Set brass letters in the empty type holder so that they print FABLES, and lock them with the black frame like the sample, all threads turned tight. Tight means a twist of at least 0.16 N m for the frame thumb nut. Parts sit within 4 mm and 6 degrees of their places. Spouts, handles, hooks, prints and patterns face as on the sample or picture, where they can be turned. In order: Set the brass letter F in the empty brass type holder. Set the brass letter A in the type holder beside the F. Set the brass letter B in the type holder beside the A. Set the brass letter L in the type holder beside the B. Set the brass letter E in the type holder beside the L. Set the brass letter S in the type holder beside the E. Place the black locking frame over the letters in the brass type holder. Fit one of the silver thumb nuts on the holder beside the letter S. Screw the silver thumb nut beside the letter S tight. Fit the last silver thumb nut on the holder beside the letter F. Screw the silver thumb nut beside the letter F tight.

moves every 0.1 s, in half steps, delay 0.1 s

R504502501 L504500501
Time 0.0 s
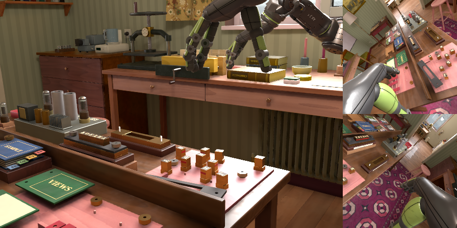C514 R557532513500600500412500547096t515488623i521606624m504606625r487607622l472604602e638518541 L525518396500600500588499452096t515512623i521394624m504394625r487393622l472396602e575516330

B501499501
B503495504
B505491508
B508486513
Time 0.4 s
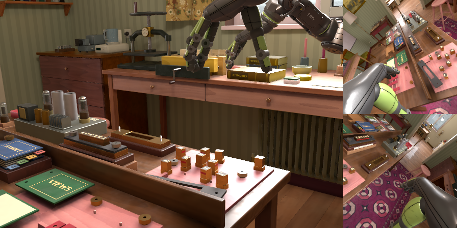C514 R556532514500600500411500546096t515488623i521606624m504606625r487607622l472604602e637518543 L525518396501600500589499453096t515512623i521394624m504394625r487393622l472396602e576516331

B511481517
B514476521
B516473525
B519469529
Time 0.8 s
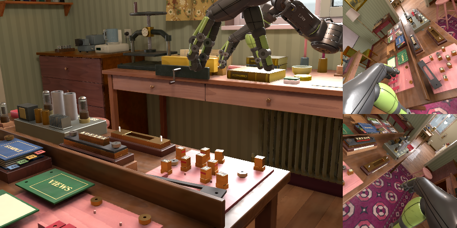C514 R550532518500600500409500540096t515488623i521606624m504606625r487607622l472604602e629518552 L527518399500600500591499459096t515512623i521394624m504394625r487393622l472396602e581516337

B521464532
B524461536
B526457539
B529454542
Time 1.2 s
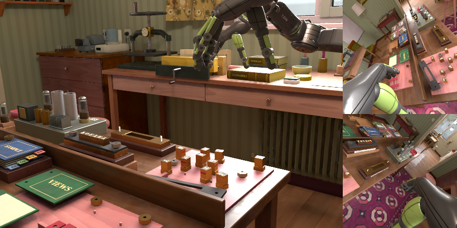C514 R540532524500600500405500530096t515488623i521606624m504606625r487607622l472604602e614518566 L529518403500600500595500469096t515512623i521394624m504394625r487393622l472396602e589516347

B530451545
B532449548
B534446550
R502500500 B536443552
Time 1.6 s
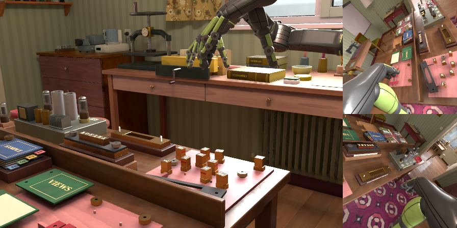C514 R525532531500600500401500517096t515488623i521606624m504606625r487607622l472604602e593518582 L531518409500600500598500482096t515512623i521394624m504394625r487393622l472396602e598516362

B537441554
B538440556
B539439557
B539438558
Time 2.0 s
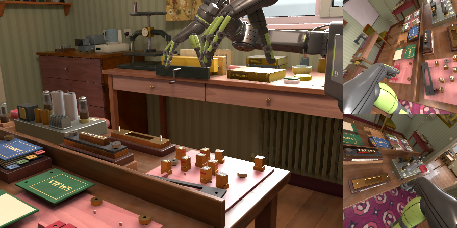C514 R506532536500600500400500500096t515488623i521606624m504606625r487607622l472604602e564518597 L532518417500600500600500499096t515512623i521394624m504394625r487393622l472396602e607516382

B540437559
B541437559
B541436559
B540436558
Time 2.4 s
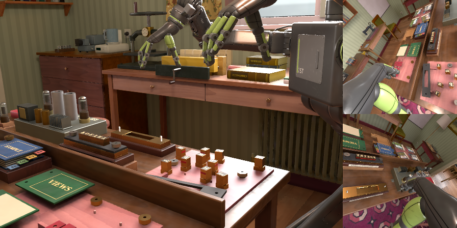C514 R488532537500600500401500485096t515488623i521606624m504606625r487607622l472604602e540518606 L532518424500600500599500515096t515512623i521394624m504394625r487393622l472396602e611516398

B540437558
B540438558
B539440557
B537441555
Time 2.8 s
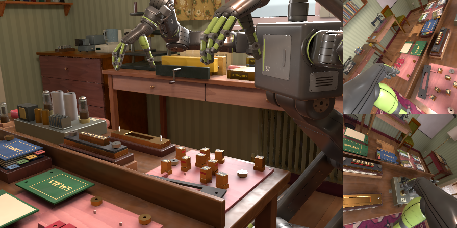C514 R465532535500600500406500466096t515488623i521606624m504606625r487607622l472604602e498518613 L530518433501600500594499533096t515512623i521394624m504394625r487393622l472396602e613516425

L502502500 B536442553
B534445551
B533447549
B531450546
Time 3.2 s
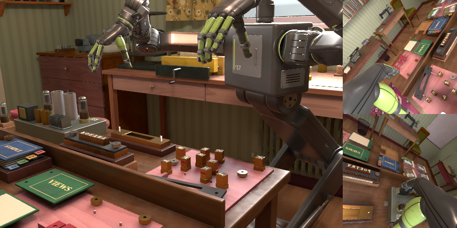C514 R449532531500600500412500453096t515488623i521606624m504606625r487607622l472604602e476518613 L528518439501600500589499546096t515512623i521394624m504394625r487393622l472396602e611516440

B530452543
B528456541
B525459538
B522463534
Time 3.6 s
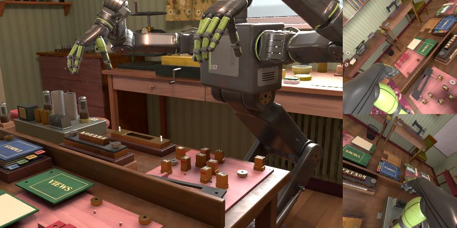C514 R434532524500600500419500441096t515488623i521606624m504606625r487607622l472604602e445518609 L525518444501600500581499558096t515512623i521394624m504394625r487393622l472396602e606516460

B519467530
B517471526
B515475523
B512480518
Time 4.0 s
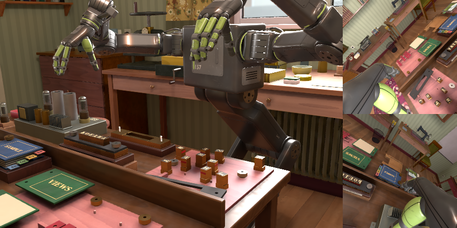C514 R425532520500600500424500435096t515488623i521606624m504606625r487607622l472604602e430518605 L523518448501600500576500565096t515512623i521394624m504394625r487393622l472396602e603516469

B509484514
B507489510
B504494507
hold
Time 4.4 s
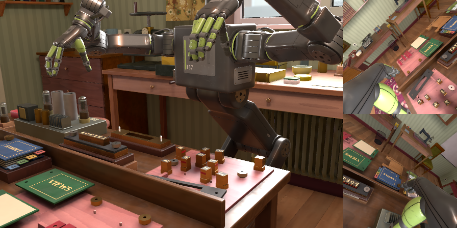C514 R422532518500600500426500432096t515488623i521606624m504606625r487607622l472604602e423518603 L522518449501600500574499567096t515512623i521394624m504394625r487393622l472396602e601516473

hold
hold
hold
hold
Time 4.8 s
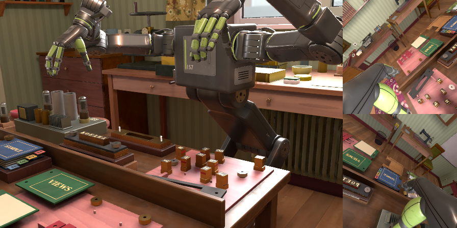C514 R423532517500600500427500432096t515488623i521606624m504606625r487607622l472604602e424518603 L523518448500600500574500567096t515512623i521394624m504394625r487393622l472396602e601516473

hold
hold
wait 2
R500494502e500490498 L499494504e496490499
R499480504e500474498 L499480504e496476499
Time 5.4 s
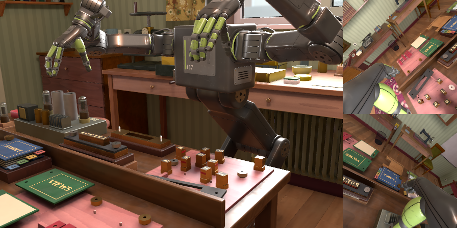C514 R423532517500600500426500432096t515488623i521606624m504606625r487607622l472604602e423517603 L523518448501600500574499567096t515512623i521394624m504394625r487393622l472396602e601516473

R499464504e500460498 L499462504e494462499
R501456504e503454496 L501454504e492456497
R502458502e501454496 L501458504e494456499
R500468502e500460498 L500470502e500460500
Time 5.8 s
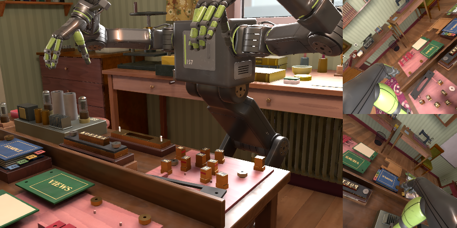C514 R422525518500600500426500432096t515488623i521606624m504606625r487607622l472604602e424511603 L522511448500600500574500567096t515512623i521394624m504394625r487393622l472396602e601510473

R500484502 L500484502
hold
R501504504
hold
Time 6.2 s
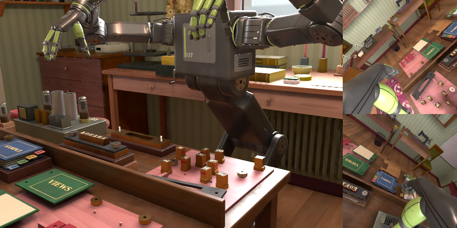C514 R422521517500600500426500432096t515488623i521606624m504606625r487607622l472604602e423506603 L522507448501600500574499567096t515512623i521394624m504394625r487393622l472396602e601505473

hold
hold
Li499500500m500505500r500501500
Li497500500m500529496r500518501l500505503
Li496500500m501553477r500547490l503533506
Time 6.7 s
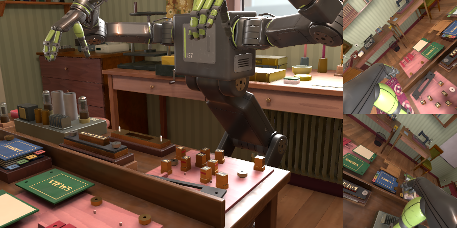C514 R423521517500600500426500432096t515488623i521606624m504606625r487607622l472604602e423506603 L522506448500600500574499567096t515512623i520394624m504404625r488398622l472397603e601505473

Li495500500m502552460r502562461l507560489
Lm502530456r503543450l507556460
Lm501510472r502517459l502528455
Lm500501489l501504470
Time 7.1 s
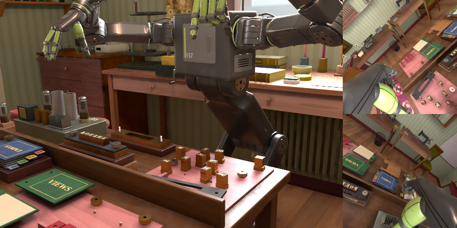C514 R423521517500600500426500432096t515488623i521606624m504606625r487607622l472604602e423506603 L522506448500600500574499567072t515512623i515395624m506456577r490460573l478462571e601505473

Lm500500497l500499492
Lr500500497l501500496
hold
hold
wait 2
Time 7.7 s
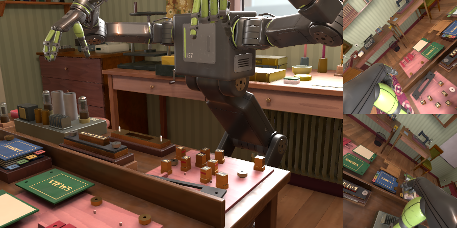C514 R423521517500600500426500432096t515488623i521606624m504606625r487607622l472604602e423506603 L522506448500600500574499567072t515512623i515395624m506456575r490460566l479461560e601505473

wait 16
L499504504500502500500t500499501i500502501
L499512506500514500500t500488502i500517502
L494526509500530500500t500488501
L492542511500550500500t500487501i500512500
L487556514500566500500i500509499
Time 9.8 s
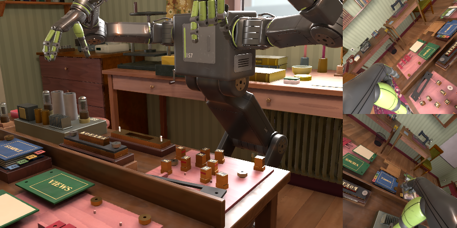C514 R423521517500600500426500432096t515488623i521606624m504606625r487607622l472604602e423506603 L521510449501600500584499555054t515503625i515411626m506456575r490460566l479461560e603507474

L485564516500578500500i500511500
L485570516498584500500t500497498i500512500
L483570517498586502500t500493499i500512500
L483570517500586502500t500490500i500510500
